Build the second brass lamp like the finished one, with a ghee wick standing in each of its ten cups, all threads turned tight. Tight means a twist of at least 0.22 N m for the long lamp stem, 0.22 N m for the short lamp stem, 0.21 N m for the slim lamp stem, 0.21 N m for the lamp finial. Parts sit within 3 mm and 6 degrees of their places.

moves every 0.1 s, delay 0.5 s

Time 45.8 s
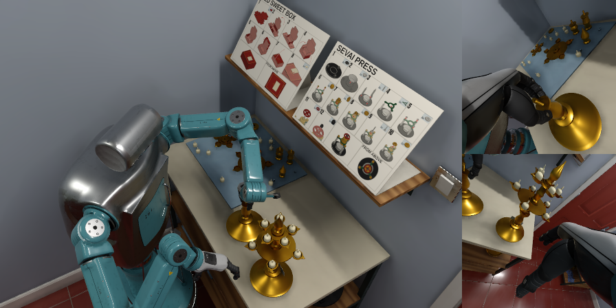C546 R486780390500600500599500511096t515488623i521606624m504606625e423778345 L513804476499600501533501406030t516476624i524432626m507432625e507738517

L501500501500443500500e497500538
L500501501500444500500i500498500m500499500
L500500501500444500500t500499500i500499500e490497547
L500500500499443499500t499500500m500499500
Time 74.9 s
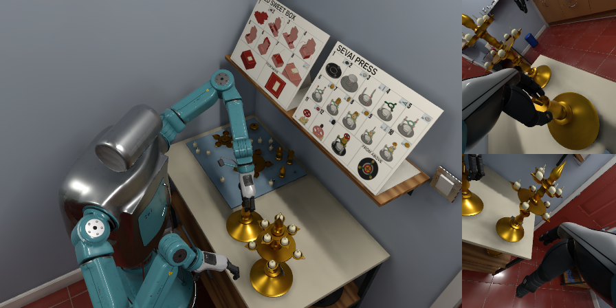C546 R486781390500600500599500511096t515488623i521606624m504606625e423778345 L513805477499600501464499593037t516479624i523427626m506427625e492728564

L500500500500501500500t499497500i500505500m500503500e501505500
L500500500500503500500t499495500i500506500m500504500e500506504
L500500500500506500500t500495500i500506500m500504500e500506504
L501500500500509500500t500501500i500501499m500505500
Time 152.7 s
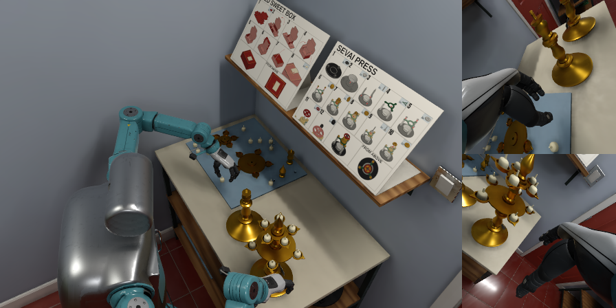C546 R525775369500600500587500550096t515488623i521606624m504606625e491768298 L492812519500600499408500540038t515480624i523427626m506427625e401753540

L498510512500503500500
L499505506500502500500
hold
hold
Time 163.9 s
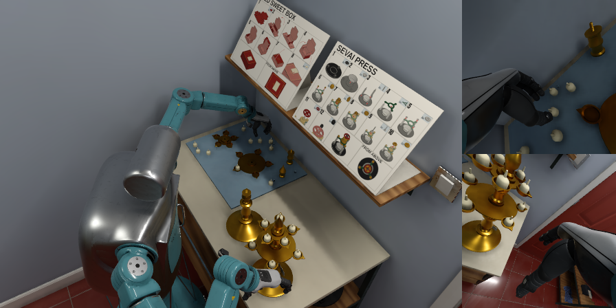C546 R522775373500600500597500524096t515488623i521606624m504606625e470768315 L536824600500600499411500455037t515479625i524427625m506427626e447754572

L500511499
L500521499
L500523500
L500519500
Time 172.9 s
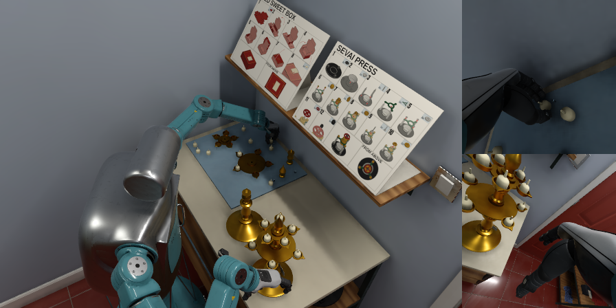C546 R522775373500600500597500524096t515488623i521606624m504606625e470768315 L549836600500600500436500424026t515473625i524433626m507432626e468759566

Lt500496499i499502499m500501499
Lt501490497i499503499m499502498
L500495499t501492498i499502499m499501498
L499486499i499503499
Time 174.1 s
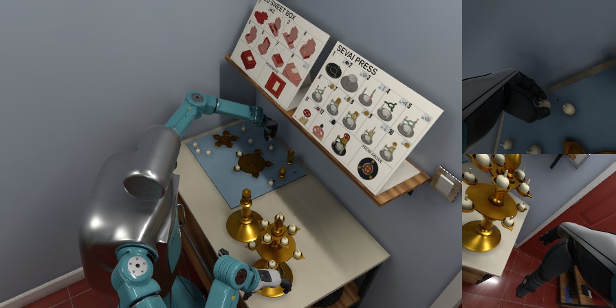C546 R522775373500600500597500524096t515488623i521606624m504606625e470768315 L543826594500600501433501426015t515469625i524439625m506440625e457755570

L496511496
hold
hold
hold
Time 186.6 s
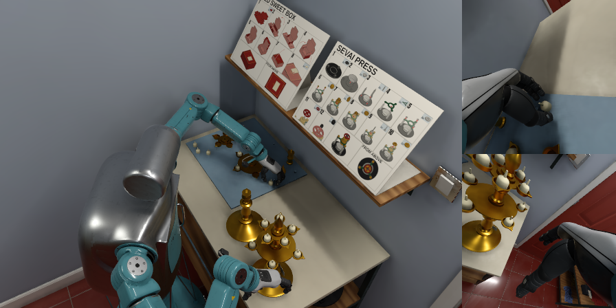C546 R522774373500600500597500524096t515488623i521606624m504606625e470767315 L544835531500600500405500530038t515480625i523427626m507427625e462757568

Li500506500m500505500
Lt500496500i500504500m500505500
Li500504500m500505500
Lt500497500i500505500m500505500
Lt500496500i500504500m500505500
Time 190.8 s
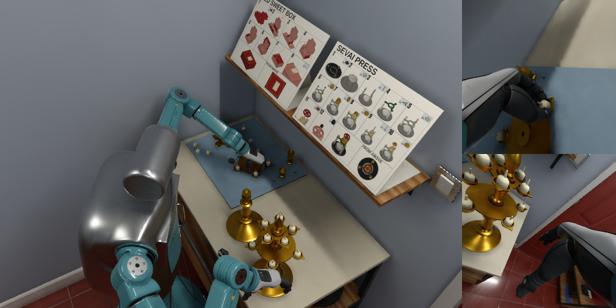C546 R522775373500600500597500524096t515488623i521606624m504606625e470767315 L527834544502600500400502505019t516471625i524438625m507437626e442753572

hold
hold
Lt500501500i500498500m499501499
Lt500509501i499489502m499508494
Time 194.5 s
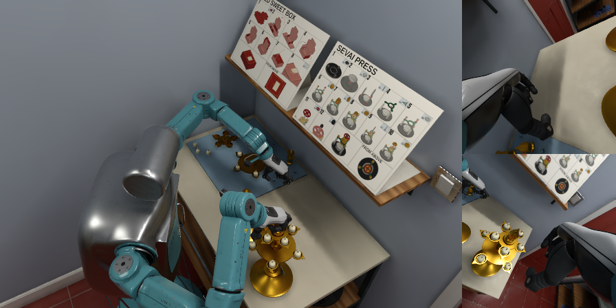C546 R526735403500600499592501540031t516514617i516576607m506543573e489729336 L547804498501600500407501537033t515487611i515421610m506457574e476752561

R505508544501493500500 L523500450500511500500i500501500m500500498e531499459
R505507536501494499500 L522500451500511499500t500500499i500500499m500500501e527499458
R503504526501496499500t500500499 L519499455500509499500t500499499i500501499m500500499e522501461
R501503517500497500500 L516500462500507499500i500501499m500500498e517503465
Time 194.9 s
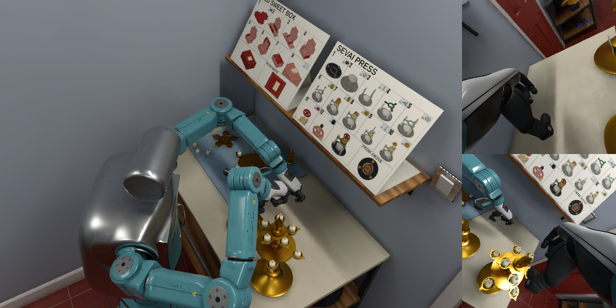C546 R528736424500600499586501551032t515514611i516577607m506544574e497727352 L557804476500600500414500551031t515485610i516422609m506457574e493752548

R501502509 L513501473499506500500t500500498i500499499m500500501e512502473
L509500482499504500500i500499499
L504500491
hold
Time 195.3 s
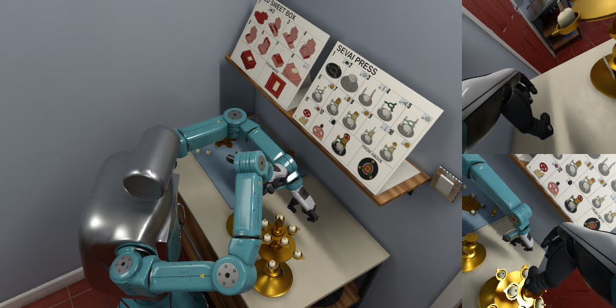C546 R530739440500600500581500558030t516516607i516579607m506543574e500727364 L566804456500600500423499564030t515484609i516422608m506457574e505752530

hold
hold
B498502503
B494511510
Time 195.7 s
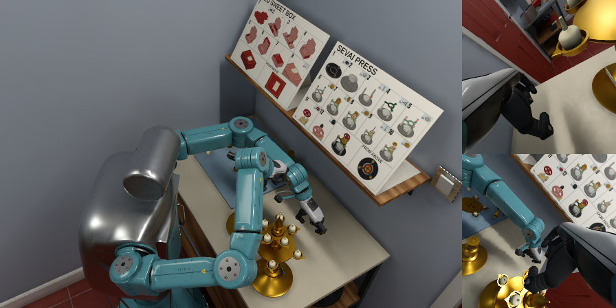C546 R530739443500600500581501559030t516516607i516579607m506543574e500727366 L570804447499600500427500568030t516484607i516422607m506457574e508753521

B489524519
B483536528
B478544535
B475550540
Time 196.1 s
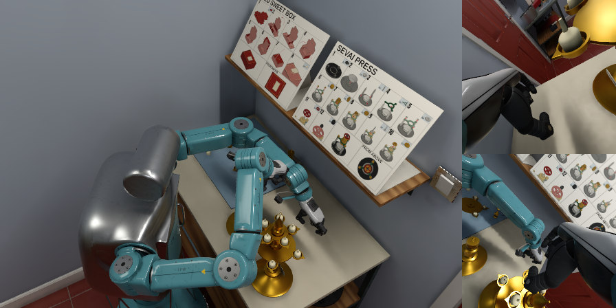C546 R530739443500600500580500559030t516516607i516579607m506543574e500727366 L569804447500600500427500568030t516484607i516422607m506457574e508753522

B473553543
B473552543
B475548540
B479542534
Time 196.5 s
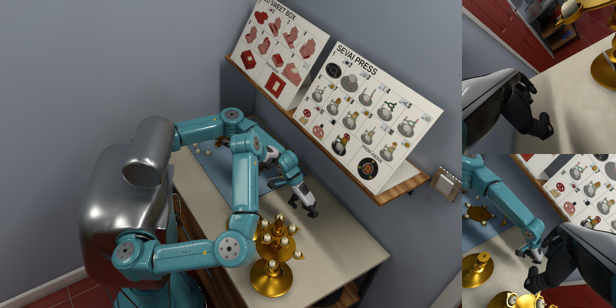C546 R523739468500600500575500566030t516516607i516579607m506543574e499727388 L562804475500600500421500562030t516484607i516422607m506457574e494753544

B483534527
B489523519
B495510509
hold
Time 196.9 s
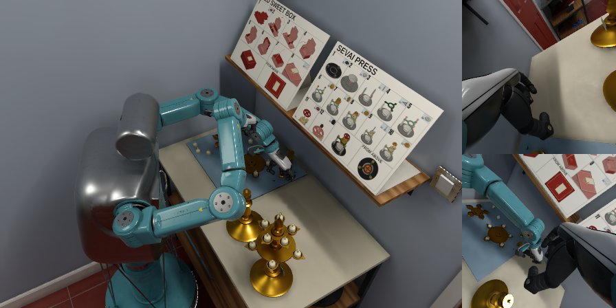C546 R507739506500600499566501575030t516516607i516579607m506543574e494727424 L544804519500600499414500551030t515484607i516422607m506457574e468753578

hold
hold
hold
hold
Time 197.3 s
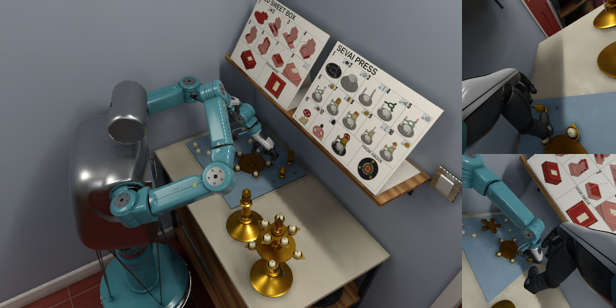C546 R497739523500600499561501579030t516516607i516579607m506543574e490727440 L534804538500600499411500545030t515484607i516422607m506457574e454753592

hold
hold
hold
hold
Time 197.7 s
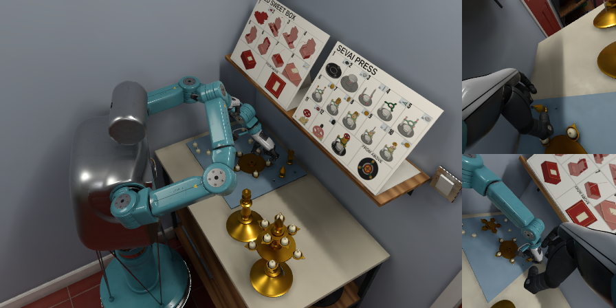C546 R498739522500600500561500579030t516516607i516579607m506543574e490727440 L534804537500600500411500545030t515484607i516422607m506457574e455753591

Le499514500
Le499526498
Le499530496
Le500529494
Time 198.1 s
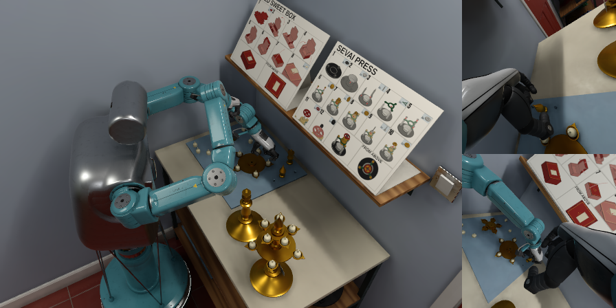C546 R498739522500600500561500579030t516516607i516579607m506543574e490727440 L534804537500600500411500545030t515484607i516422607m506457574e455753592

Le500529492
Le500528489
Le500527487
Le500527485
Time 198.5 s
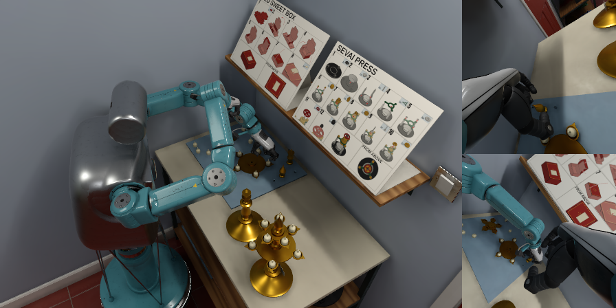C546 R498739522500600500561500579030t516516607i516579607m506543574e490727440 L534804537500600499411500545030t515484607i516422607m506457574e455761591

Le500526482
Le500524480
Le500522478
Le500521476
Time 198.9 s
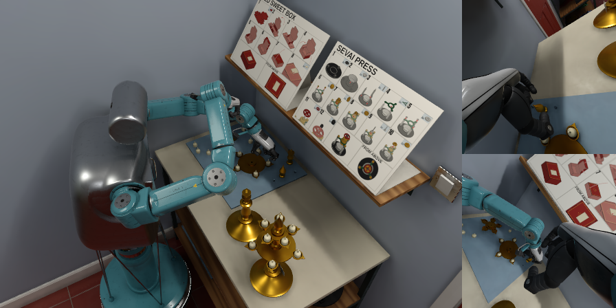C546 R498739522500600500561500579030t516516607i516579607m506543574e490727440 L534804537500600499411500545030t515484607i516422607m506457574e454773587

Le500515480
hold
hold
R503510503500502500500 L499500512
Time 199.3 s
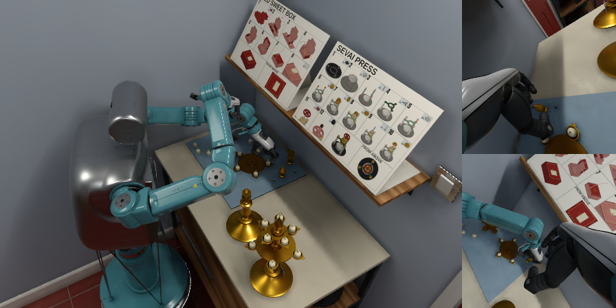C546 R498739522500600500561500579030t516516607i516579607m506543574e490727440 L534804537500600499411500545030t515484607i516422607m506457574e454784578

R507522505500505500500 L499500526
R511534509500508500500 L498502540500499500500
R514542511500510500500 L498505549
R515547512500511500500 L497511553500499500500
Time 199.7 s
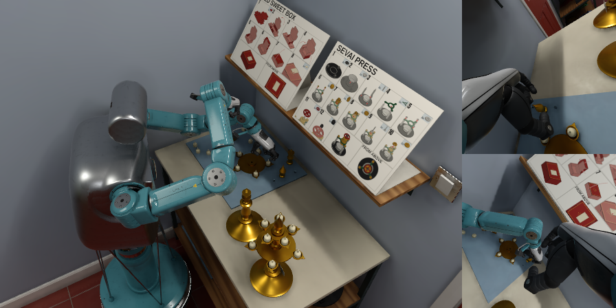C546 R498739522500600500561500579030t516516607i516579607m506543574e490727440 L534804537500600499411500545030t515484607i516422607m506457574e454788573

R516549512500512500500 L497518552
R516549512500512500500 L497526549
R516549511500511499500e501520510 L498531545501499500500
R516549511500511499500 L498534536
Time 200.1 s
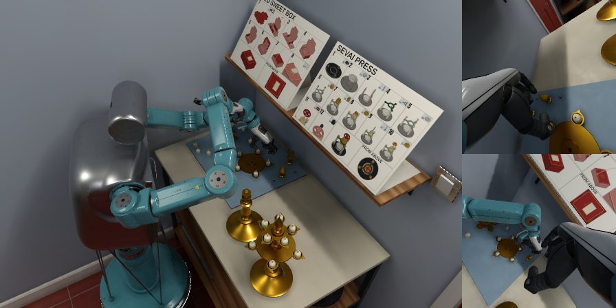C546 R502752525500600500569501572030t516516607i516579607m506543574e492733441 L534805552500600500411500545030t515484607i516422607m506457574e451788581

R516548512501512500500 L499533527
R516549512501512500500 L499527518
R517549512500511499500 L500518511
R516548511500511499500 L500509504
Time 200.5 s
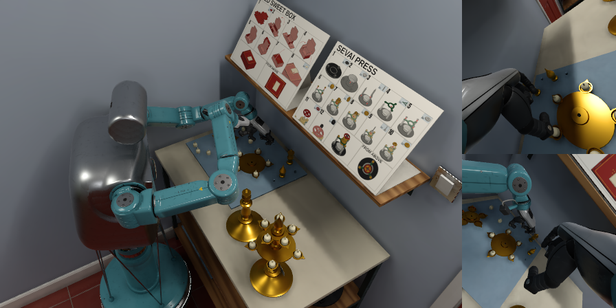C546 R509773530499600499581501559030t516516607i516579607m506543574e493743445 L532815573500600500410500544030t515484607i516422607m506457574e444789589

R516548512500512499500e493521519
R516549512500512500500e490522521 L500500500
R516547511501511500500e489521523
R513542510501510499500
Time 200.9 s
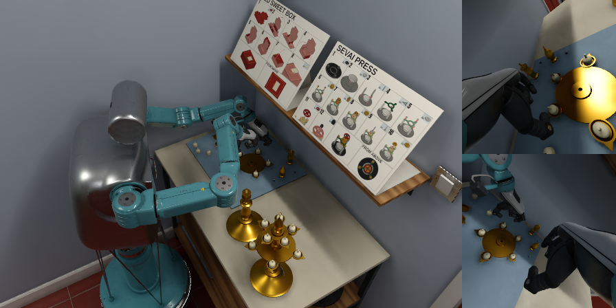C546 R516794535499600499590501544030t516516607i516579607m506543574e492754451 L532827582500600500410500543030t515484607i516422607m506457574e442791590

R511535508500508499500
R509526507500506499500
R506517504500504499500
R503508502
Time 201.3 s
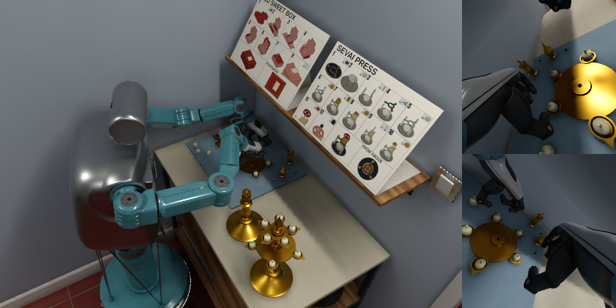C546 R523815540499600500596501528030t516516607i516579607m506543574e488763460 L532827582500600500410500543030t515484607i516422607m506457574e442792590

R501503501501501500500
hold
hold
hold
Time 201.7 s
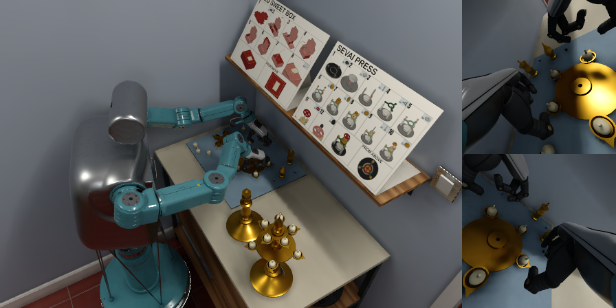C546 R527827543500600499598500519030t516516607i516579607m506543574e483769468 L532827582500600500410500543030t515484607i516422607m506457574e442792590

R500508500 L500508499
R501516500 L500517499
R500523500 L500524499
R500524500 L500524500
R500520500 L500520500
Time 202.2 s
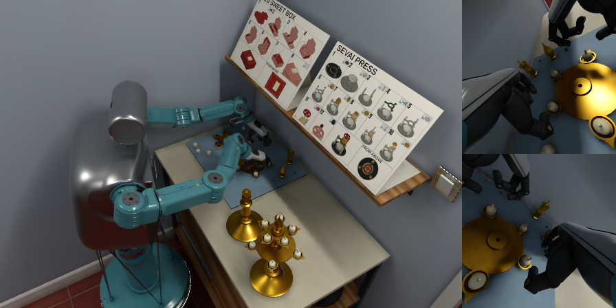C546 R527827543500600500598500518030t516516607i516579607m506543574e482769468 L532827582500600500410500543030t515484607i516422607m506457574e442792590

R500514500 L500515500
R500510500 L500510500
R500507500 L500506500
L500503500
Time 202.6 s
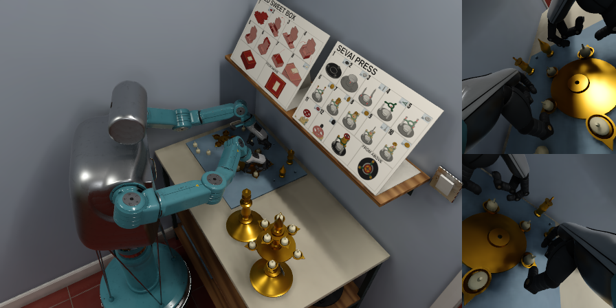C546 R527835543500600500598500518030t516516607i516579607m506543574e480774470 L532835582500600500410500544030t515484607i516422607m506457574e441794588

R500501500
hold
hold
hold
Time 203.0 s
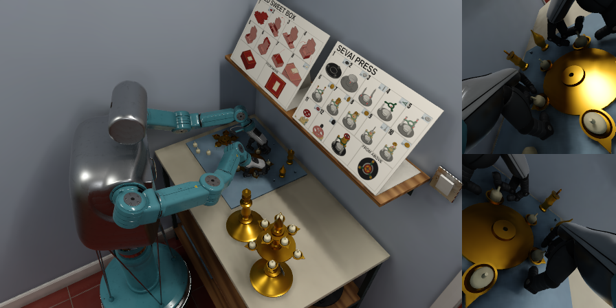C546 R527841543500600500598500518030t516516607i516579607m506543574e478776471 L532840582500600500410500543030t515484607i516422607m506457574e441795587

Rt500505499i500495500 Lt501495499i501505500
hold
Ri500495500 Lt501495500i501505500
Rt501503500i501495500 Lt500497500i500505500
Rt501503500i501495500 Lt500498500i500505500
Ri501495500 Lt500498500i500505500
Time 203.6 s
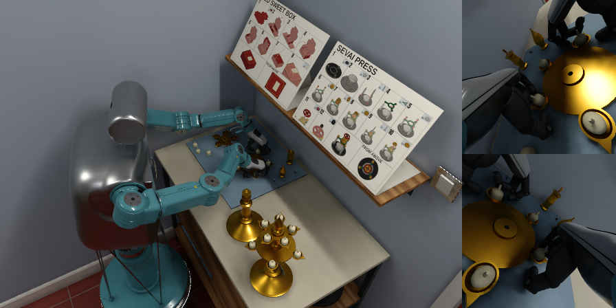C546 R527841543500600500598500518030t516516607i516578607m506543574e478776471 L532841582500600500410500543030t515484607i516422607m506457574e441795587

Rt500502500i500498500 Li500499500
Rt500503500i499501500 Lt501497500i500499500
Rt500503500 Lt500501500i500501500
Rt500500499i500498500 L500501500t501497499i501506498m500500498
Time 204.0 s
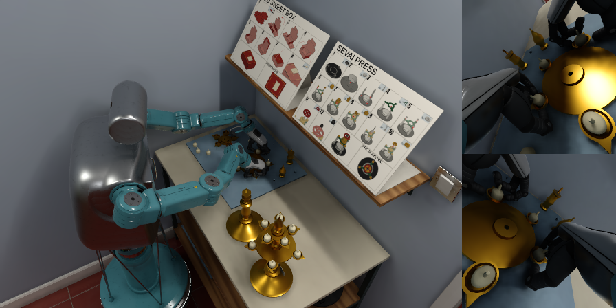C546 R527841543500600500598500518021t516521606i517571607m506543574e478776471 L532841582500600500410500543021t516478606i517429607m506457574e441795587

R500502500t500503499i501493498m500500498 L500502500t500495498i501508497m500500497
R500503500t501505498i502492497m500500497 L500502500m500500497
R500503500i501494498m500500497 L499502500t501494498i501507498m500500497
R499503501t501507498i501493498m500500497 Lt501493498i501509497m500500497
R499502501t501508498i501491497m500500497 Lt501491498i502510497m500500497
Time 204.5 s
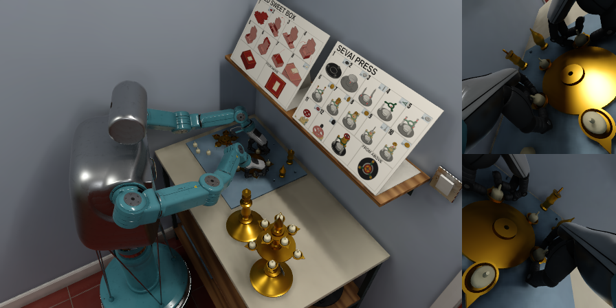C546 R527841543500600500598500518017t517525606i517571608m506543574e478776471 L532841582500600500410500543019t517477606i517430608m506457574e441795587

Rt501510498i501490497m500500497 L500502499t501490497i502511496m500500497
Rt502511497i502489496m500500497 L500503499t501489497i502512496m500500497
Rt502512496i502488495m500500497 Lt501487496i502513495m500500497
Rt502513496i502487495m500500497 Lm500500497
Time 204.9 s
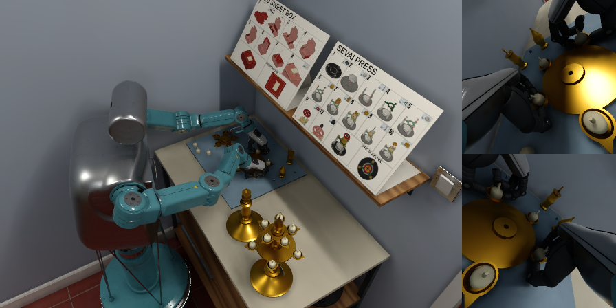C546 R527842543500600500598500518015t517525605i517568606m506543571e478777471 L532841582500600500410500543016t517475605i517432607m506457570e441795587

Rm500500497 L499503499500500500500t502486495i502515494
Rm500501498 Lm500499498
hold
hold
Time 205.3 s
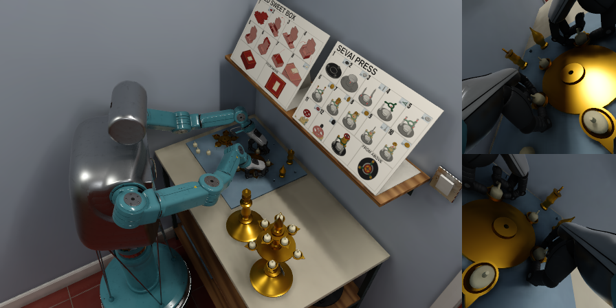C546 R527842543500600500598500518014t517526605i517567606m506543567e478777471 L532842582500600500410500543015t516474606i517433607m506456567e441795587

R499501501 L500501498
R499498501 L500498498
R499493501 L499493498
R499487500 L499487497
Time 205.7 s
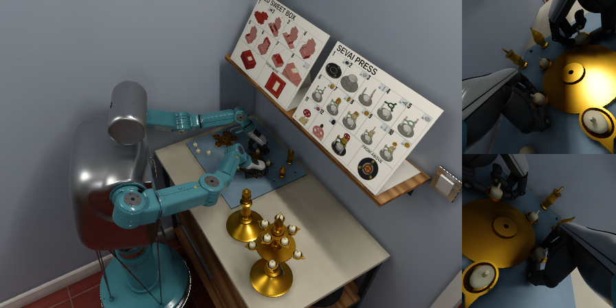C546 R527842543500600500598500518014t517526606i517567607m506544563e478777471 L532842582500600500410500543015t516474606i517433607m506456563e441795587

R500477496500499499500 L499477493500499499500
R500469492 L499469488
R499463486500498500500 L498463482500498500500
R499458481500497501500 L497459478
R499457477500497501500e519478469 L496457474499498500500
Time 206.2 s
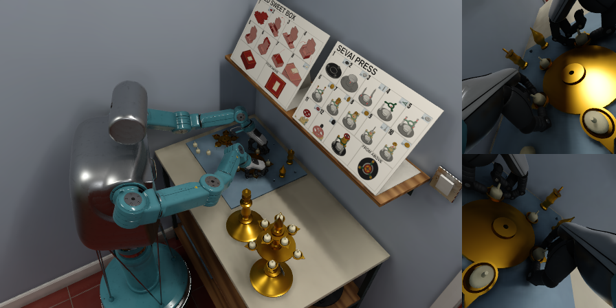C546 R527840543500600500598500518014t516526606i517567607m506544563e479776470 L532840582500600500410499543014t516474606i517433607m506455563e441795587

R499457476500497500500e516476470 L495456473499497500500
R499457476500497500500 L495457473500497500500
R499457476500497501500 L495457473500497500500
R499457476500497501500 L495457472500497500500
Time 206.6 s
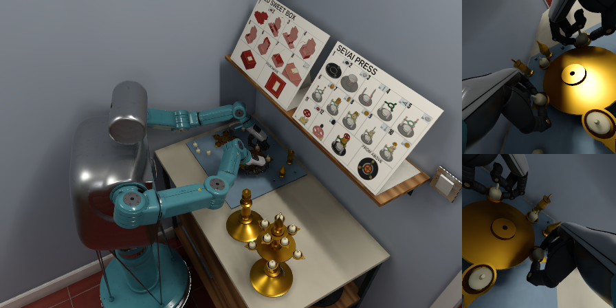C546 R527828538500600500598500520014t516526607i517567607m506544563e486770460 L531828577500600501409500541014t516474607i517434607m506455563e441794589

R499457476500497500500 L495457472500497501500
R499457475500497500500 L495457472499498501500
R499457475499496500500e504476475 L495457472499498500500
R499458474499496500500e502476475 L495458470500497500500
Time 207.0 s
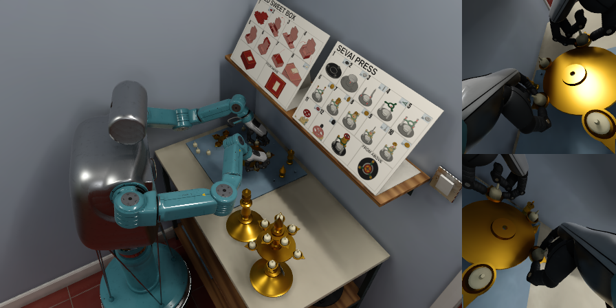C546 R526811527500600500597500524014t516526607i517567607m506544563e492762447 L529811567501600500407500537014t516474607i517434607m506455563e443791588

R498460472500497501500e500480473 L495460469500497500500t503486493i502513494
R498463469500496501500 L494463465500497500500
R498467466500496500500 L492467462500496500500
R498473462500495500500 L492472458500495500500e516478487
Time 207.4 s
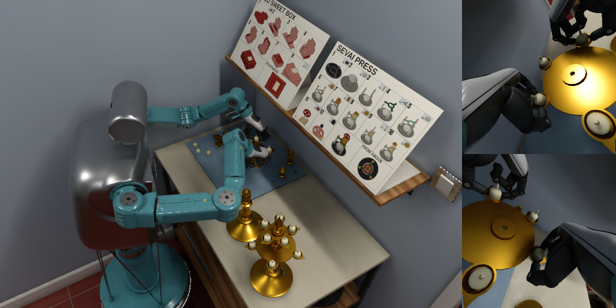C546 R526794517500600500596500528014t516526607i517566607m506544563e494754435 L527794556500600500406500534014t516474607i517434607m506455563e450785585

R497478459500495500500 L492478455500495500500e514472493
R497486457500495500500 L491486453500495500500e511472494
R497493456500494500500t502513493i502488495m500501499 L490493452499495500500e510473492
R497501456500494501500 L490500451499495500500e509475490
